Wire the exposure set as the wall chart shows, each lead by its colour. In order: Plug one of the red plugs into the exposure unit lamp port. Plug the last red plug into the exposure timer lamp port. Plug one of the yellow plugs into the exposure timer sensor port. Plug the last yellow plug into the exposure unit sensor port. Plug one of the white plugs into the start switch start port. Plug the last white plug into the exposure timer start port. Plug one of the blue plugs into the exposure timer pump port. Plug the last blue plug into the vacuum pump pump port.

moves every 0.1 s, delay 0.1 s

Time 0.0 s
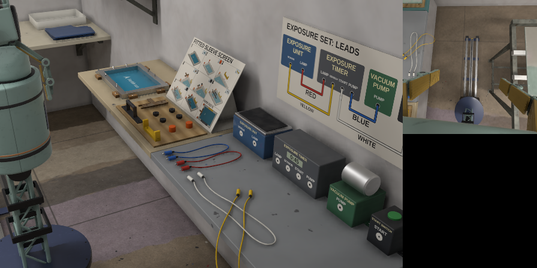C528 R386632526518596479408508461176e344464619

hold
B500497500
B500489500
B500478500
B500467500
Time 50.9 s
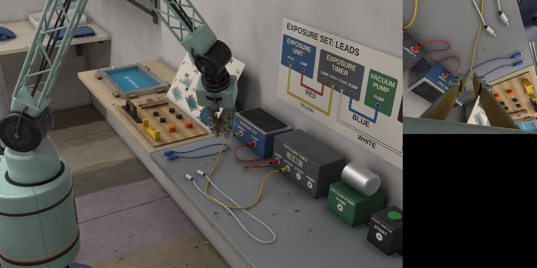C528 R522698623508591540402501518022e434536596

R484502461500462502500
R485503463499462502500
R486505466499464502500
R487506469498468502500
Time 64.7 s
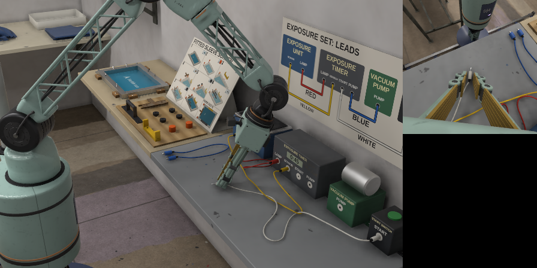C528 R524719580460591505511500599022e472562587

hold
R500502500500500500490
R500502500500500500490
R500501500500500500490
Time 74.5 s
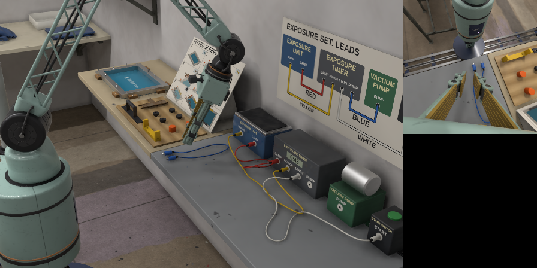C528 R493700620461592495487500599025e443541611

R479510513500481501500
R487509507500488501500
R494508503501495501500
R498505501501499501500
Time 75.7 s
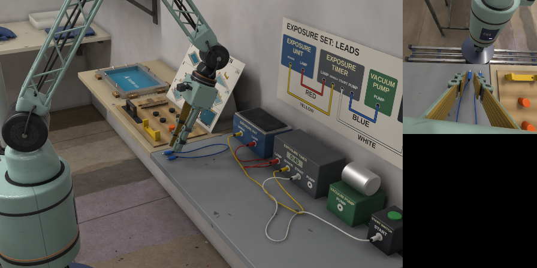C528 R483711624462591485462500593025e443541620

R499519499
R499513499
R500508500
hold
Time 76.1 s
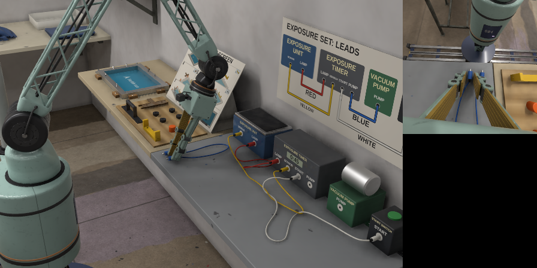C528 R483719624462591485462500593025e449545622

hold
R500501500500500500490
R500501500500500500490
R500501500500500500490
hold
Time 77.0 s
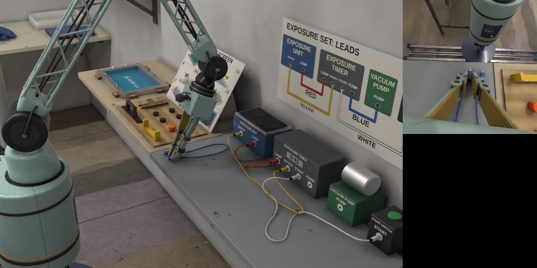C528 R483719624462591485462500593014e449545622

R500498501
R500492501
R501484499
R502477498500502500500
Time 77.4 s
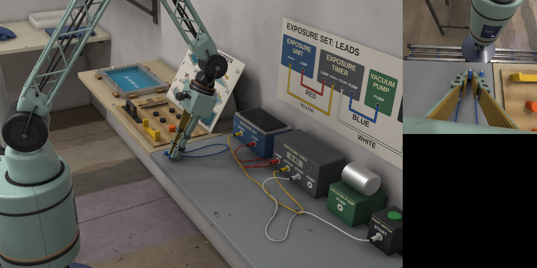C528 R483717624462591484462500593013e448544622

R508475494500508500500
R517476488500515501500
R528481480501524501500
R537486474501532501500
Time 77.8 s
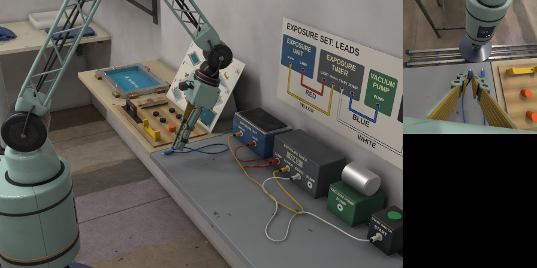C528 R488706620462592491477500597013e443541617

R542491470500537501500
R544495469500539501500
R543498469500539500500
R543499469500539499500
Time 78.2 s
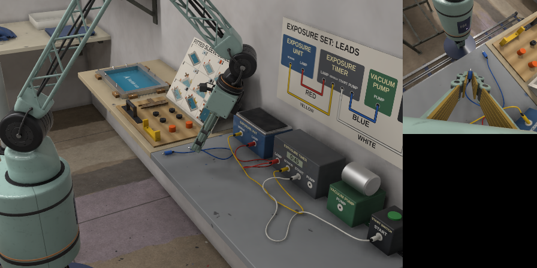C528 R505703608460591513531500595013e451545602

R542500469499539499500
R542501469499539499500
R541501470500539498500
R541501470500539498500
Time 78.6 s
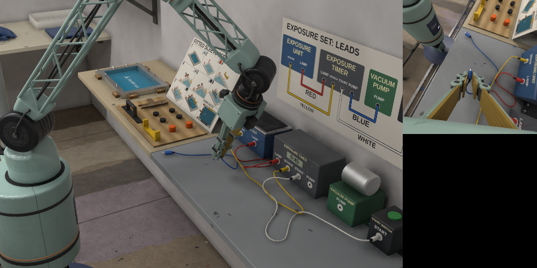C528 R523702594472591532577502563013e457550586

R541501471499540498500
R542501471499540498500
R541501471499540498500
R541501471499540497500
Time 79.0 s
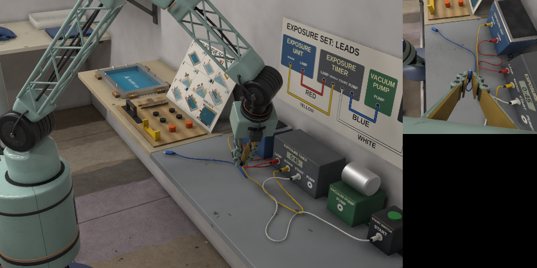C528 R540702582493591541599502511013e457552575

R541501472499540497500
R541501473499540497500
R541502474498539498500
R540502476498538498500
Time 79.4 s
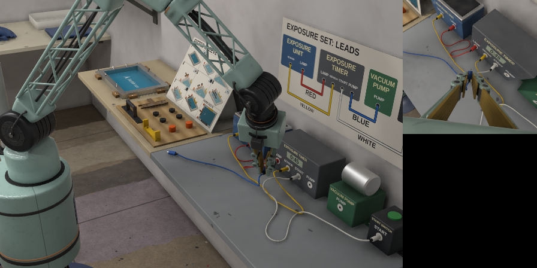C528 R557703570517591538589502455013e456553569

R538503479498535498500
R534505482498531498500
R528507486498524498500
R522508491498518498500
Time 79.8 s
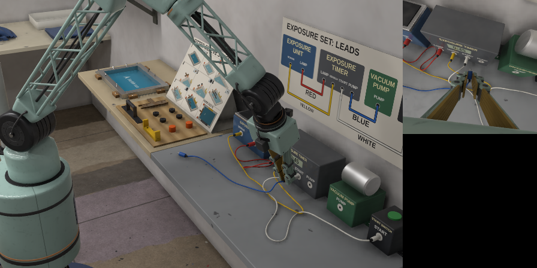C528 R572704562531591526560502420013e458554570

R517511497499512498500
R514516502
R511515505
R509509505
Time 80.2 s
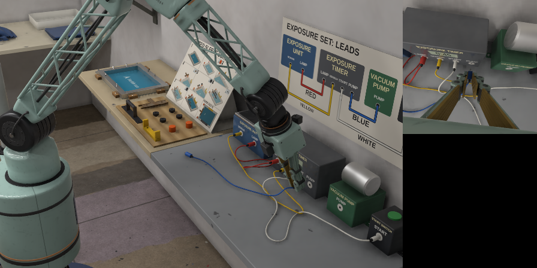C528 R579710561535591520548501412013e462557571

R505502503
hold
hold
hold
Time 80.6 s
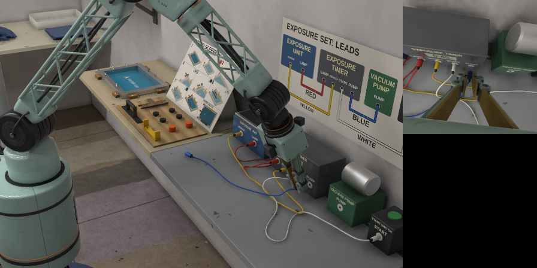C528 R581711562536591520548500412013e464558571

hold
R503500502
R505500503
R506500504
R505500503
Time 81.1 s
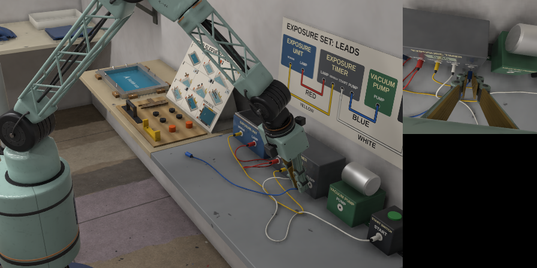C528 R582711562536591520548500412013e465559572

R505500503
R505501503
hold
R503500502
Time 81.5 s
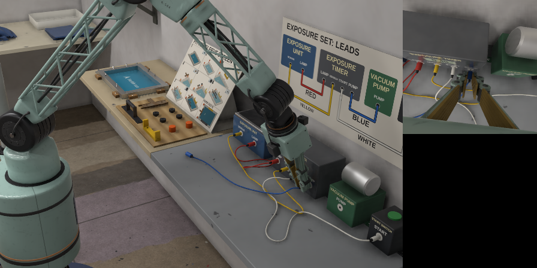C528 R584711563536591520548500412013e466559572

hold
hold
R505500502
R507500504
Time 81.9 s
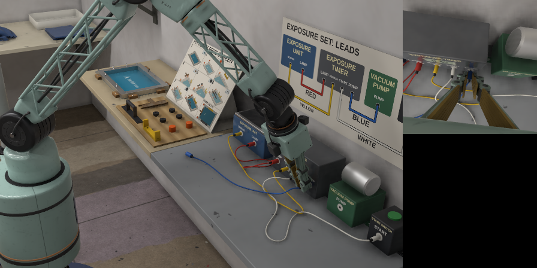C528 R584711563535591520548500412013e466560572

R508500504
R508500504
hold
R505500503
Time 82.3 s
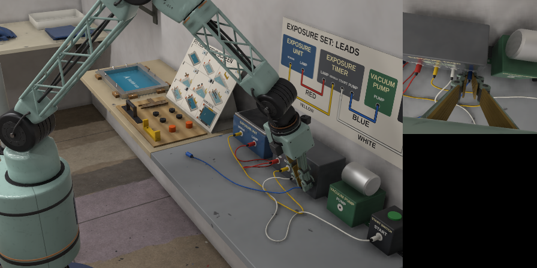C528 R585711564535592519548501412013e467560573

hold
hold
R503500501
R502500501
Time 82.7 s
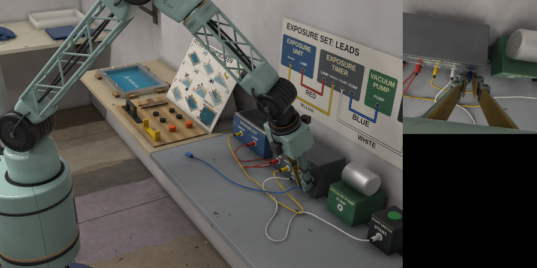C528 R585711564535592519548500412013e467560573

R500500500
R500500500
hold
hold
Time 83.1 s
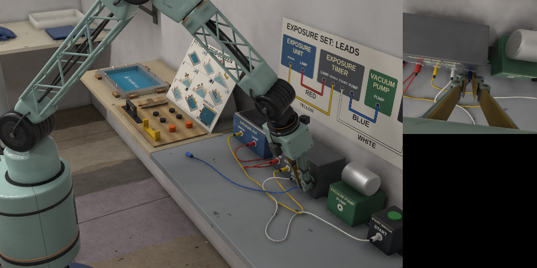C528 R585711564536591520548500412013e466560573

R500500500500500500511
R500500500
hold
hold
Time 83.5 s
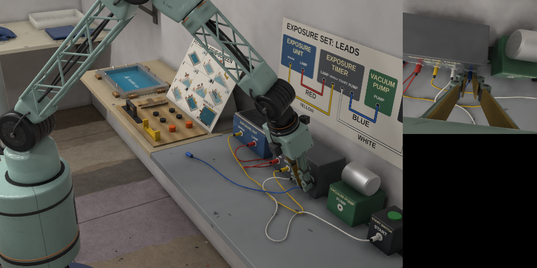C528 R585711564536591520548500412023e466560573

R499497500
R497492499
R495486498
R492481498500499500500
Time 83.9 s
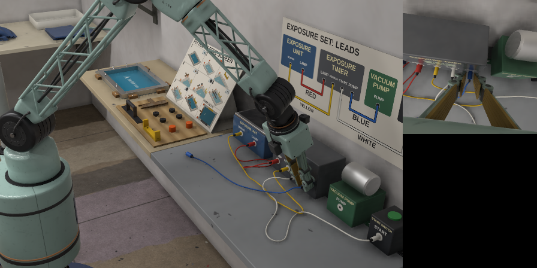C528 R585710564536591520548500412025e465559573

R485479503500494500500
R475480511500488500500
R464485520500481501500
R456490528501475501500
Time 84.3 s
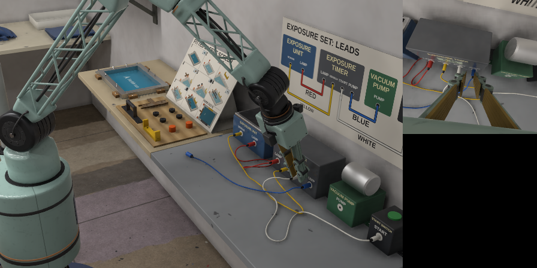C528 R578701566535591522555499417025e458553574

R450495533501470501500
R448498536501468501500
R447500537501468502500
R447500538501468503500
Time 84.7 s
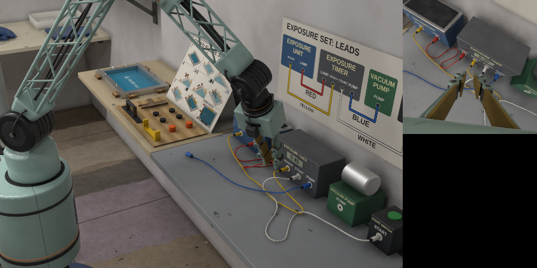C528 R558698579525591533583497445025e449546577

R448501538501468503500
R449501538501468503500
R449501538501468504500
R449501538501468504500
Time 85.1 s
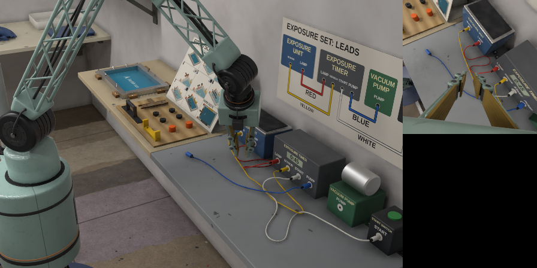C528 R536698595508591540599497487025e444542582

R450501537501468503500
R450502537501469503500
R454504535501472503500
R460505531501475503500
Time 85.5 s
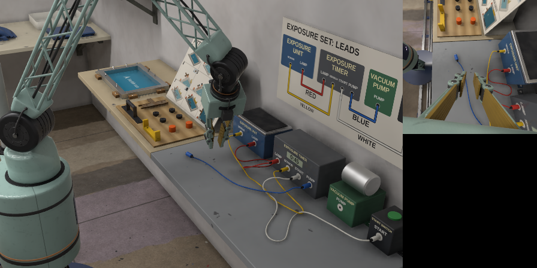C528 R515699611489592538595498531025e440539591

R467508524501479503500
R476511519501484502500
R484511513501490502500
R492510506501495502500
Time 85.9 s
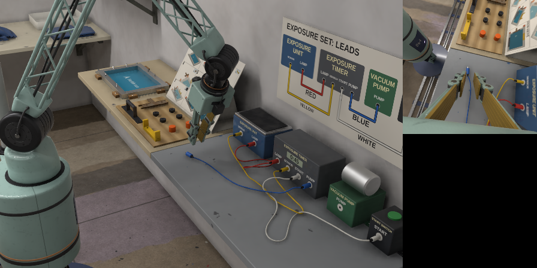C528 R501702622477592533581499559025e440538598

R497507502
hold
hold
hold
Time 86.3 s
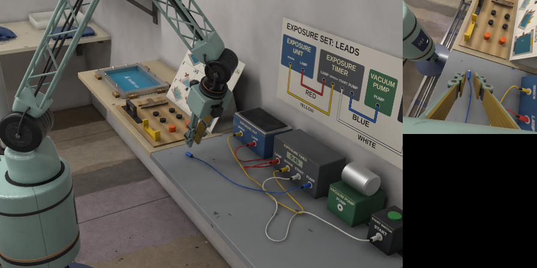C528 R499705624474591533578500562025e442540599

hold
R499506501500499500500
R497513502500498500500
R496521503500497500500
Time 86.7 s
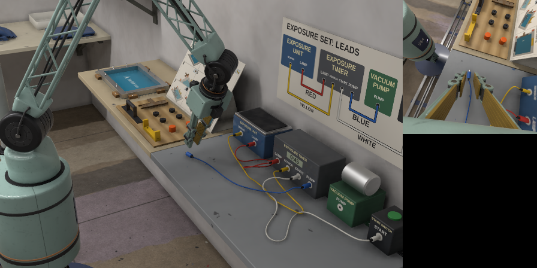C528 R498706624474591533578500563025e443540599

R496525503500497500500
R498524502499498500500
R499519501
R500513500500500499500
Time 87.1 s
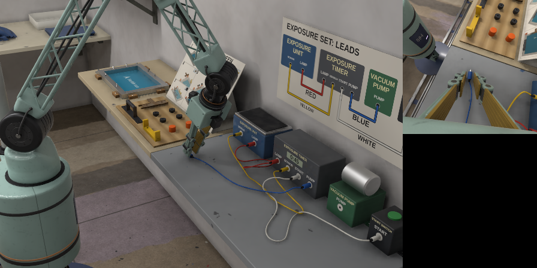C528 R497716625472591531575501566025e450544600

R500508500
hold
hold
R499502500500500500490
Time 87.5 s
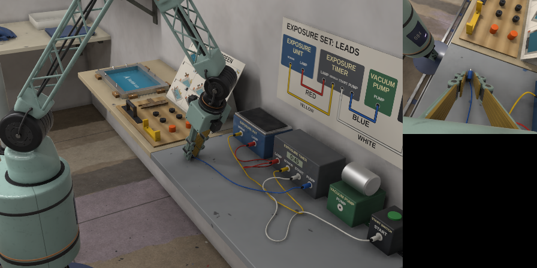C528 R497719625473591531575500566025e452546600

R499502500500500500490
R500502500500500500490
R500501501500500500485
hold
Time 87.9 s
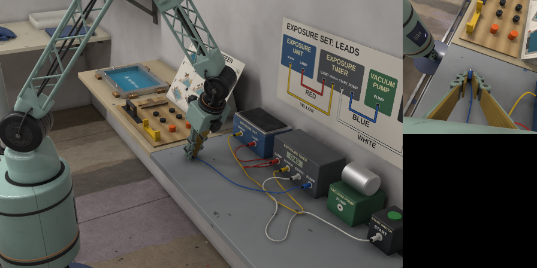C528 R497719625473591531575500566014e452546600

R500501500
R500498500
R500492500
R501483499
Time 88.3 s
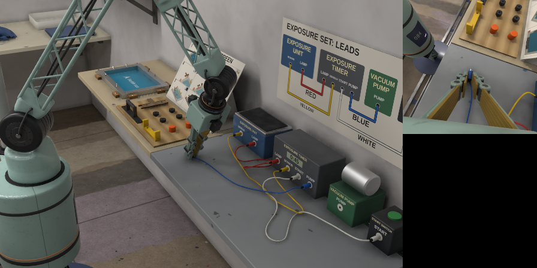C528 R497719625473591531575500566013e452546600

R503476496500501500500
R510473489500506500500
R521475479500511501500
R532480468501516501500
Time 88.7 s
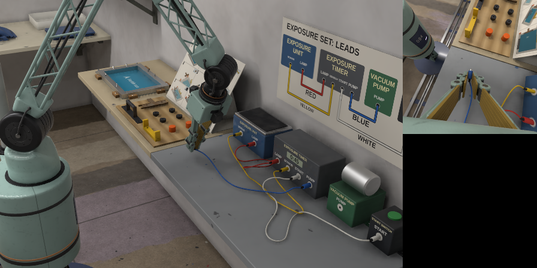C528 R500708622476591532579500561013e445542599

R540487460501521501500
R544492454500524500500
R545496453500525499500
R546498453499525499500
